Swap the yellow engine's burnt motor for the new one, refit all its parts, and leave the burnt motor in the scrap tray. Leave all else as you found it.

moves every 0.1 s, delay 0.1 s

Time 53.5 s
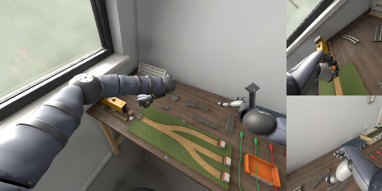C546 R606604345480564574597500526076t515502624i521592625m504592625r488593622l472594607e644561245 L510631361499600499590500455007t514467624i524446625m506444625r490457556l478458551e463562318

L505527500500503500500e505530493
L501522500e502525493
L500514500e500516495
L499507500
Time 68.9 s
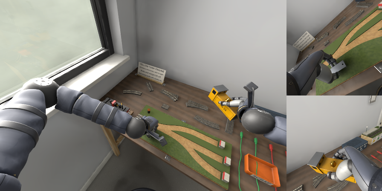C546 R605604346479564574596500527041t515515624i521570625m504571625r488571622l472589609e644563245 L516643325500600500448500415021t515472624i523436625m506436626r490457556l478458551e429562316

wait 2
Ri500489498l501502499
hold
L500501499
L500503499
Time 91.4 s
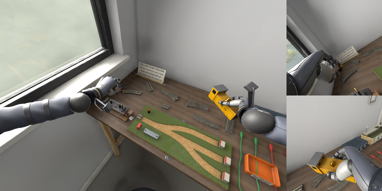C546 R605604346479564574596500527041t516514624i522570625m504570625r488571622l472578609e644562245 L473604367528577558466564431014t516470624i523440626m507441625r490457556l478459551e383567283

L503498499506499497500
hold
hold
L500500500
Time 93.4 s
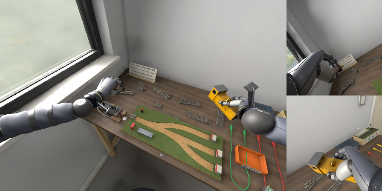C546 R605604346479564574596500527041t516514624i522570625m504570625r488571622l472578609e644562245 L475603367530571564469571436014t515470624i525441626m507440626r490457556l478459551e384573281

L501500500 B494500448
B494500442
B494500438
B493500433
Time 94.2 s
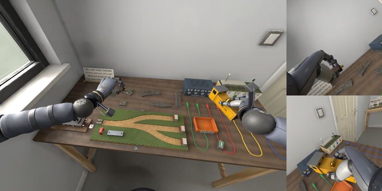C546 R606604345479564574596500527041t516514624i522570625m504570625r488571622l472578609e644562245 L475603367530571564469570436014t515470624i525441626m507440626r490457556l478459551e384573282

B491501419
B491501418
B491501418
B492501418
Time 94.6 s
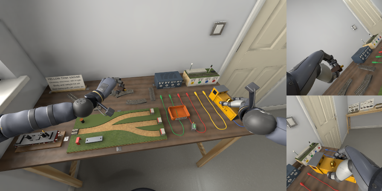C546 R606604345479564574596500527041t515514624i521570625m504570625r488570622l472577609e644561245 L475603367531571563469570436014t515470624i525440626m507440626r490457556l478459551e384573281

L500500499 B492501419
B492501420
B491501422
L500499499 B492501425
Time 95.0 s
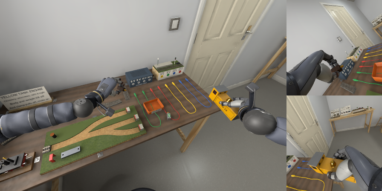C546 R606604345479564574596500527041t515514624i521570625m504570625r488570622l472577609e644561245 L475603367531571563469570436014t515470624i525440626m507440626r490457556l478459551e384573281

Lt504474490 B493501429
B493501433
R499500501 B493501436
B494501441
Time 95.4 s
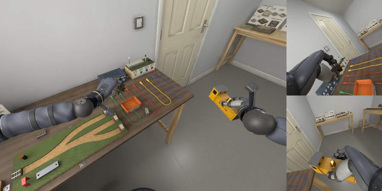C546 R606604345479564574596500527041t515514624i521570625m504570625r488570622l472577609e644561245 L475603367531571563469570436014t516470624i525440626m507440626r490457556l478459551e384573282

L499499499 B495501446
R499499500 B495500452
B495500458
B496500464
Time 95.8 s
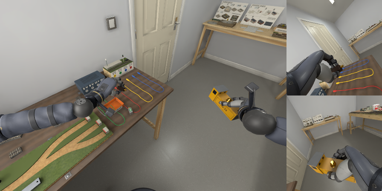C546 R606604345479564574596500527041t515514624i521570625m504570625r488570622l472577609e644562245 L475603367531571563469570436014t516470624i525440626m507440626r490457556l478459551e383573282

B497500470
R499500500 L498500500 B498500477
R499500501 B499500484
L498500500 B499500491
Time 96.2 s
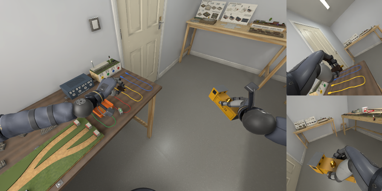C546 R605604345479564574596500527041t515514624i521570625m504570625r488570622l472577609e644562245 L475603367531571563469570436014t516470624i525440626m507440626r490457556l478459551e383573281

hold
R499499500
hold
L500500500500499500500
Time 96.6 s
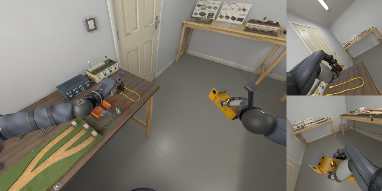C546 R605604346479564574596500527041t515514624i521570625m504570625r488570622l472577609e644562245 L475603367531571563469570436014t516470624i525440626m507440626r490457556l478459551e383573281

hold
hold
hold
L496501500497495499500
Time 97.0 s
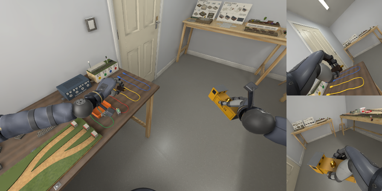C546 R605604346479564574596500527041t515514624i521570625m504570625r488570622l472577609e644562245 L475603367530571564469570436014t516470624i525440626m507440626r490457556l478459551e383573281

L491503500493489498500
L487504500489483497500
L484506500487479497500
L483507500486477497500
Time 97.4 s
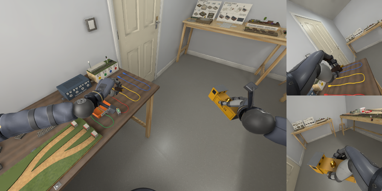C546 R605604346479564574596500527041t515514624i521570625m504570625r488570622l472577609e644562245 L471604367523576561482564425014t516470624i525440626m507440626r490457556l478459551e384573283

L483507500486477497500e510497514
L483506501485477497500
L482506502485477497500
L482506501486477497500
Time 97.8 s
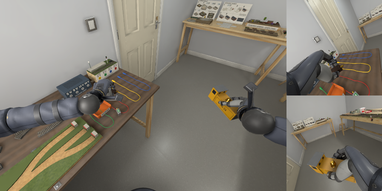C546 R605604346479564574596500527041t515514624i521570625m504570625r488570622l472577609e644563245 L463609367508588548514546412014t516470624i525440626m507440626r490457556l478459551e388572288

L481507501486476497500
L481507502486476496500e513499514
L481507502485477496500e513497514
L481507502485477497500
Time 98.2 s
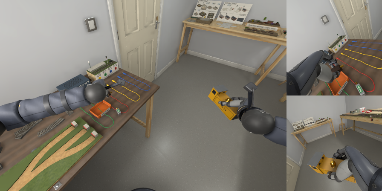C546 R605604346479564574596500527041t515514624i521570625m504570625r488570622l472577609e644563245 L454612367500596528548525416014t516470624i525440626m507440626r490457556l478459551e394572294

L482508502486478497500
L482511502487479497500
L482517501488481498500
L483529500493489499500
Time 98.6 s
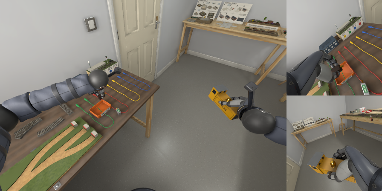C546 R605604346479564574596500527041t515514624i521570625m504570625r488570622l472577609e644562245 L446616367499600506575505434014t516470624i525440626m507440626r490457556l478459551e399573299

L484538500
L488535499e496511492
L494526499t504473490m498512495e499506496
L498514500
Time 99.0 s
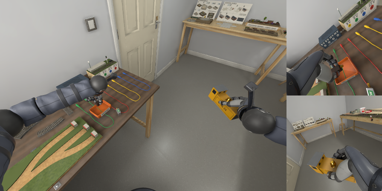C546 R605604346479564574596500527041t515514624i521570625m504570625r488570622l472577609e644562245 L439630366500600500581500441014t516470624i525440626m507440626r490457556l478459551e400578297

L500504500500500500500
L501499500
hold
hold
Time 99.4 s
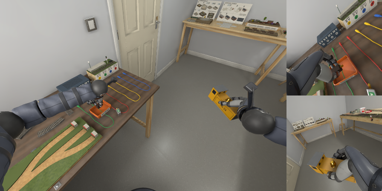C546 R605604346479564574596500527041t515514624i521570625m504570625r488570622l472577609e644563245 L439634366500600500581500441014t516470624i525440626m506441626r490457556l478459551e400579297

hold
hold
L500509501
L499519501
L499521500
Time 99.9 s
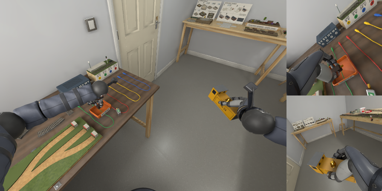C546 R605604346479564574596500527041t515514624i521570625m504570625r488570622l472577609e644563246 L439637367500600500581500441014t516470624i525440626m505441626r490457556l478459551e400580297

L500518500
L500514500
L500510500
L500505499
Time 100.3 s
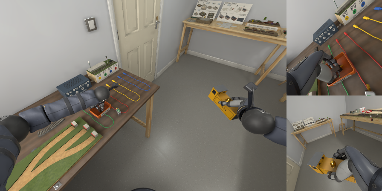C546 R605604346479564574596500527041t515514624i521570625m504570625r488570622l472577609e644563245 L439645367500600500581500441014t516470624i525440626m505441626r490457556l478459551e402583296

Lt502480493i498511497m500508497
L499501500t501493498i499504499m500503499
Lt500501500i500499500m500499500
Lt500502500i500498500m500498500
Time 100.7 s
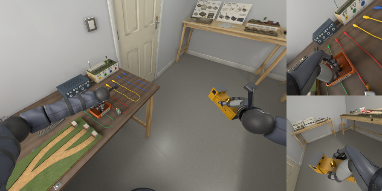C546 R605604346479564574596500527041t515514624i521570625m504570625r488570622l472577609e644563246 L439645367500600500581500441016t516471624i525440626m506440626r490457556l478459551e402584296

Lt500503500i500496500m500497500
Lt500503500i500496500m500496500
Lt499505500i499494500m500493500r500501502l500500503
Lt499501500i499496499m500495499r500502506l500501503
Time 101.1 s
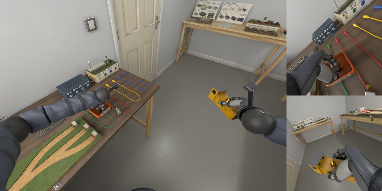C546 R605604346479564574596500527041t515514624i521570625m504570625r488570622l472577609e644563245 L439646367500600500581500441023t516474624i525435626m506436626r490457556l478459551e402584296

Lr500500505l501502506
Lr500501503
Lr500500502l500500503
L500497500500501500500r500500502l500500502
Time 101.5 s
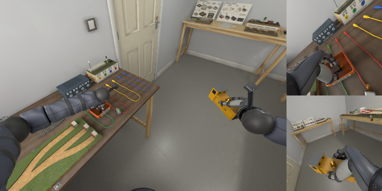C546 R605604346479564574596500527041t515514624i521570625m504570625r488570622l472577609e644563245 L438646367500600500581500441028t515475624i524432625m506432625r490459562l479461557e402584296

L500487500r500500502l500500502
L501477499500499500500t500505500i500494500m501494500r500500502
L504473499500496500500t500506500r500500502e500489506
Rt499522496i499489498m500493498r500497499l500499500 L508474498500491500500r500500502e507491510
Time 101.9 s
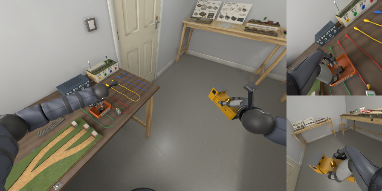C546 R605604346479564574596500527041t515514624i521570625m504570625r488570622l472577609e644562245 L439639367500600500582500442032t515477624i524429625m506429625r490459564l478461559e401582296

L516477497500483500500i500498500m500498500r500501501e519498515
L523483497500476500500r500501501e530501520
L524492497500473500500e534500521
L523498497500473500500e532493520
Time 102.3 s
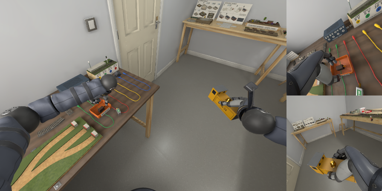C546 R605604346479564574596500527041t515514624i520570626m504570625r488571621l472576609e644562246 L447630366500600501595500468039t515480624i524426625m506426625r490460566l479461559e409580303

L522501497499474500500e531480522
L522501497499474500500e531474521
L521500497500473500500e530476517
L521501497500473500500e532484514
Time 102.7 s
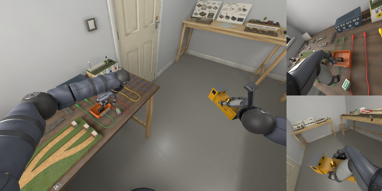C546 R605604346479564574596500527041t515514624i520570626m504570625r488571621l472576609e644563245 L457630364500600500600500508039t515480624i524426625m506426625r490460566l479461559e423573312

L521501497500473500500e532488511
L520503497500475500500e530492508
L514507497500483499500e522496506
L508510498500490499500e512497502
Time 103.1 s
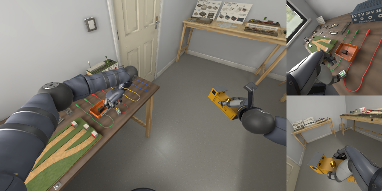C546 R605604346479564574596500527041t515514624i520570626m504570625r488571621l472576609e644563245 L465631363499600500589500546039t515481624i524426625m506426625r490460566l479461559e436567317

L503507499
hold
hold
hold
hold
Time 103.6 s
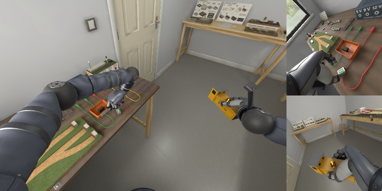C546 R605604346479564574596500527041t515514624i520570626m504570625r488571621l472576609e644562245 L467634363500600500586500551039t515481624i524426625m506426625r490460566l479461559e440567317

L499509500t500499500
L499519500500499500500t500493499i500502500m500503499r500500499
L500522500t500498500m500502500r500499500
L500519501t500494499i500503500m500503500r500500499
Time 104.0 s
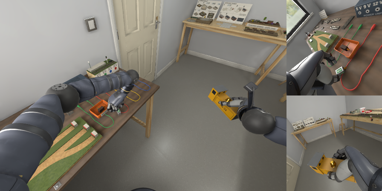C546 R605604346479564574596500527041t515514624i520570626m504570625r488571621l472576609e644562245 L467639363500600500586500551035t515477624i524427625m506427625r490460566l479461559e441569317

L500517500t500499500r500500501
L500514500t500497500i500504500m500504500
L500508499i500504500m500504500
Lt499497500i500504500m500504500
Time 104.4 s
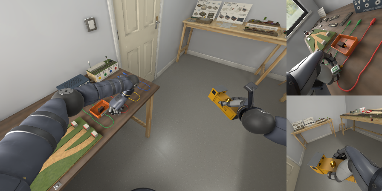C546 R605604346479564574596500527041t515514624i520570626m504570625r488571621l472576609e644562245 L467646363500600500586500551029t516475624i524431625m506431625r490460566l479461559e443574316

Lt499497500i500504500m500504500
Lt500497500i500504500m500504500
Lt500497500i500504500m500504500
Lt500497500i500504500m500504500
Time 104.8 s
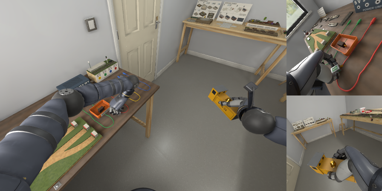C546 R605604346479564574596500527041t515514624i520570626m504570625r488571621l472576609e644562245 L467646363500600500586500551021t515471624i524436625m506436625r490460566l479461559e443574316

Lt500497500i500504500m500504500
Lt500502500i500505500m500502500
Lt501493498i499503499m500503499r500500499
Lt502483495i499506498m499506497r500500497l500500498
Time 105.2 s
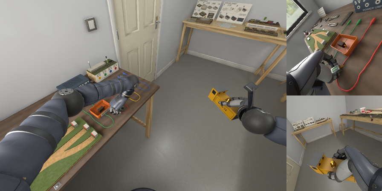C546 R605604346479564574596500527041t515514624i520570626m504570625r488571621l472576609e644562245 L467646363500600500586500551018t515472624i524439626m506438625r490460566l479461559e443574316

Lt503473491i498509496m499510495
Li498510496r500500497l501500497
Rt501522496i500489497r500498500l500499500 Li498512496m500512495r500500497
Lr500500497l501499498
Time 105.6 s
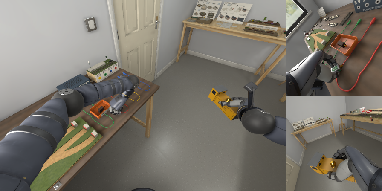C546 R605604346479564574596500527041t515514624i520570626m504570625r488571621l472576609e644562245 L467646363500600500586500551015t515468624i523438625m506439625r490460563l479460557e443574316

L500497500t502477491r500500497l500499498
L500486500r500500497l500500498
Rr500496499l500499500 L499472500l500500498
L499458500r500499497l500499498e489472505
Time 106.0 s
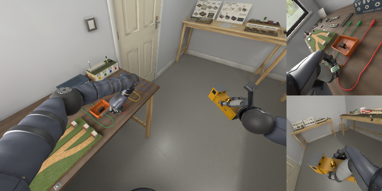C546 R605604346479564574596500527041t515514624i521570625m504570625r488571622l472575609e644562245 L467642363500600500586500551014t515468624i524439625m507439625r490460560l479460554e443573316

L500450500e493459507
L503449501500502501500e500454506
Re500499500 L506454502501505502500r499499499l500499498e505455503
L506471501504513504500e504463501
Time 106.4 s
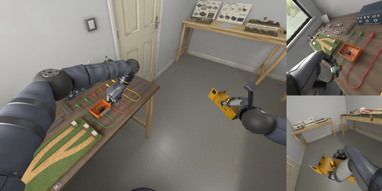C546 R605604346479564574596500527041t515514624i521570625m504570625r488571622l472574609e644562245 L468621363499600501587500549014t515468624i524439625m507439625r490459557l479459552e439556319

L504487500506522507500e498475498
L502494499507526509500r500499499e497482498
L502494499508527509500
L503494499508527508500
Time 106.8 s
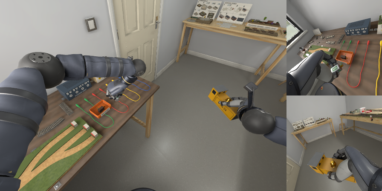C546 R605604346479564574596500527041t515514624i521570625m504570625r488571622l472574609e644562245 L469614364490599512598507518014t515468624i524439625m507439625r490458556l478458551e440544318

L503495499508526508500
L503495499508526508500e491490497
L502494499508527509500e491491497
L502495499508527509500e491488496
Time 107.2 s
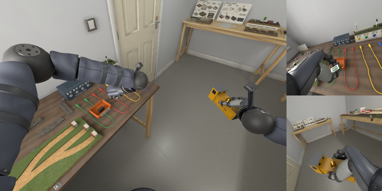C546 R605604346479564574596500527041t515514624i521570625m504570625r488571622l472574609e644562245 L470612364486595529596520479014t515468624i524439625m507439625r490458556l478458551e436538317

L502495499508526508500e493488496
L502495499507526508500e487494496
L502495500507527508500e475504495
L501496500508527508500e469514494
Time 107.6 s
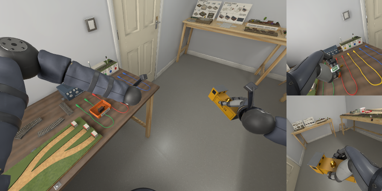C546 R605604346479564574596500527041t515514624i521570625m504570625r488571622l472574609e644563246 L471610365490589545576536446014t515468624i524439625m507439625r490458556l478458551e431534315

L501496500508527508500e466518492
L502494500509527508500e463518489
L502494500509527508500e461519485
L502495500508527508500e460519481
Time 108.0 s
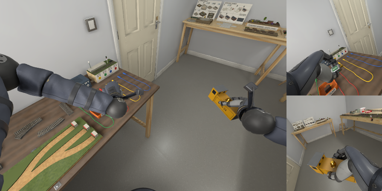C546 R605604346479564574596500527041t515514624i521570625m504570625r488571622l472574609e644562245 L473607365500582558543552426014t515468624i524439625m507439625r490458556l478458551e417541312

L501495501508527508500e459516477
L501495502509527508500e462515475
L501495502509527508500e464512473
L501494502508526508500e467512472
